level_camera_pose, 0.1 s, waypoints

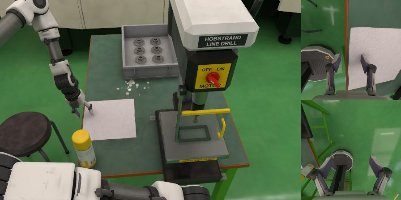R 71 685 187, 0 100 0, 9 0 -100, 96. L -307 985 853, 22 98 2, 97 -22 8, 57. Camera 1732, 0 72 69, 100 0 0
R518671297500600500509500400096 L423746463522598502597478508057

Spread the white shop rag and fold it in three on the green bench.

L422747463523597503597477508056
